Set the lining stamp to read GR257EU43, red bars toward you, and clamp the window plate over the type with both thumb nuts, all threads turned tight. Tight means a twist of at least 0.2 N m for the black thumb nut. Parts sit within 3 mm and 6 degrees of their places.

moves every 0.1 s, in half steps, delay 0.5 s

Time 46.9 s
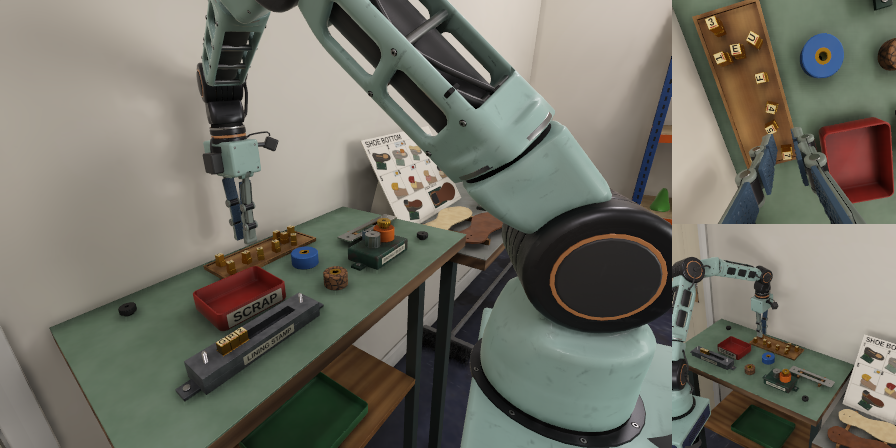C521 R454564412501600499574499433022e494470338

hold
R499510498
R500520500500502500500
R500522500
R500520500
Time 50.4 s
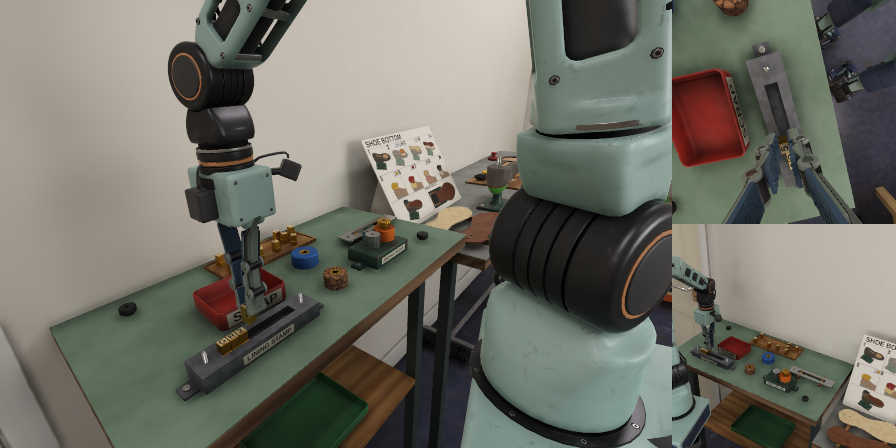C521 R470564349500600500574500433012e533445311

R500508500
R499510498
R499510498
R500510500
R500510500
R500510500
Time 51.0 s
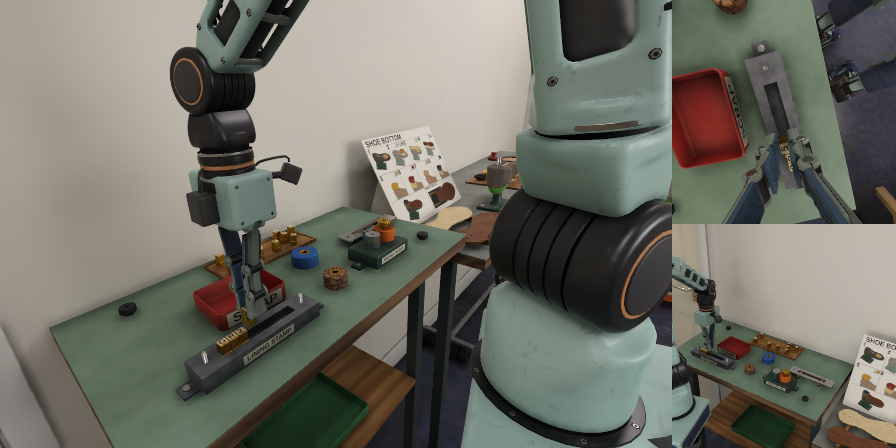C521 R470565349500600500574500433012e532445311

R500510500
R500510500
R499510498
R499510498
R499508498
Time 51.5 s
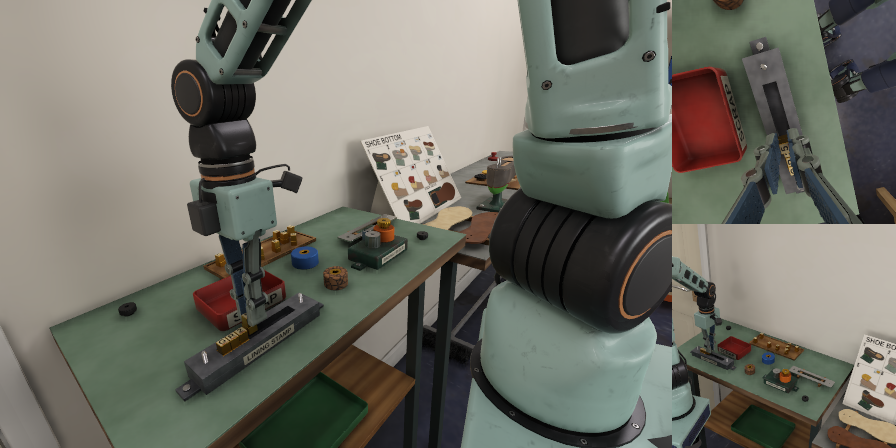C521 R470568348500600500574500433012e530446310

R499508498
R499506498
hold
hold
R499500498500498500510
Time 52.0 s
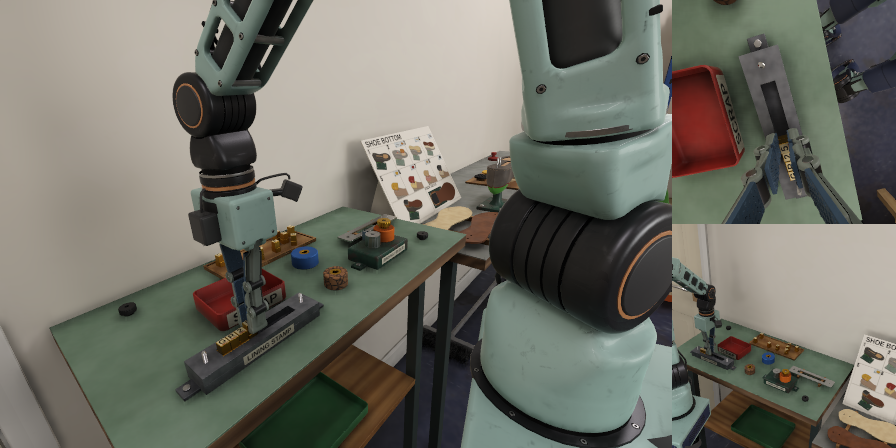C521 R470571348500600500574500433012e528447309

hold
R499500498500500500500
hold
R501498502
R500480503500498500500
R497460507500492500500
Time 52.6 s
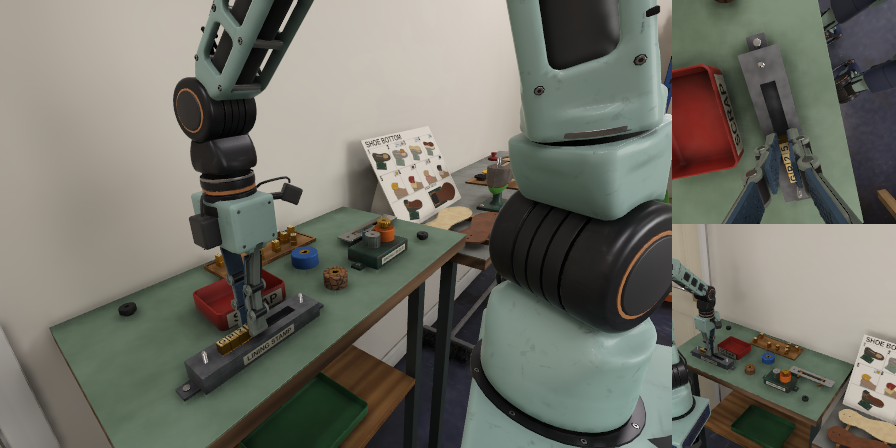C521 R470571348500600500574500433015e527447309

R488452524500460500500
R478454545500424500500
R471466558499406498500
R470478564499400498500
R470488564500398500500
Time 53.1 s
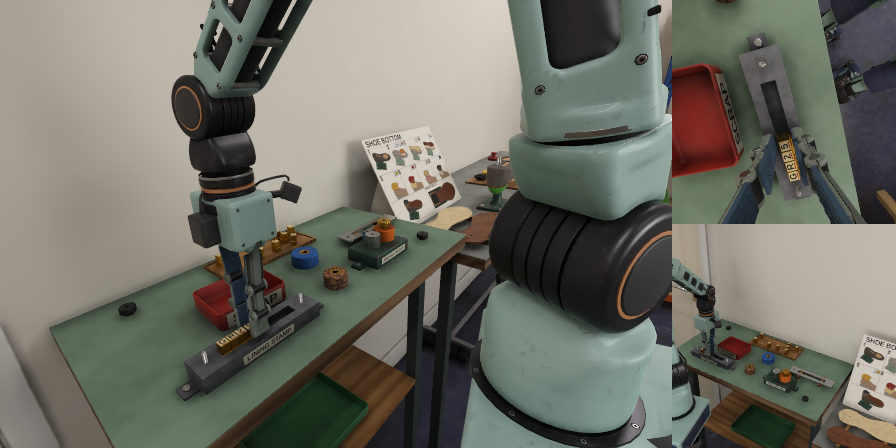C521 R470568348500600501575500434022e530446310

R471492563500398500500
R471496563500396500500
R469498562500396500500e458520531
R470500561501398502500e462520533
R470502561501398502500e467522539
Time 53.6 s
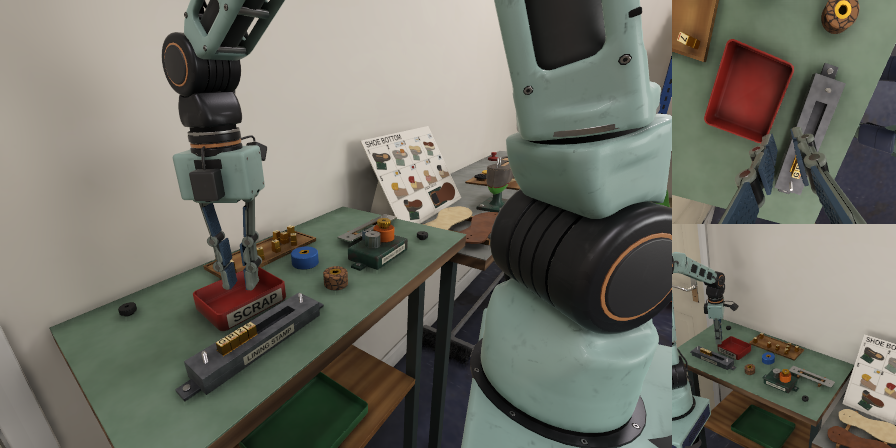C521 R463559362501600500600499504022e523448315

R470506561500398500500e468524545
R469510562500396500500e469526550
R470514561501398502500e472528550
R472518560500404503500
R476524552501414502500
